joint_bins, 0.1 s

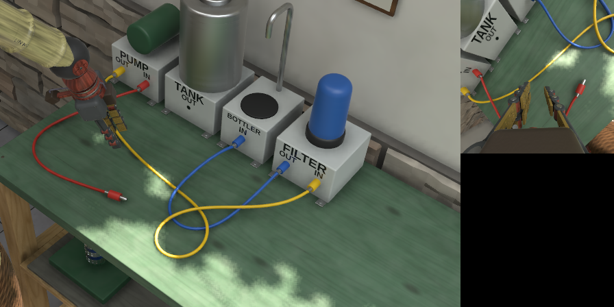R joints 26 -14 40 111 0 22 41, 470 -215 97, 31 -15 -94, -89 -41 -23, 32. Torso joints 105. Camera -573 -788 1229, 68 20 -71, 34 -94 7

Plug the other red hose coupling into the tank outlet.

131 125 131 132 112 129 160 63 128
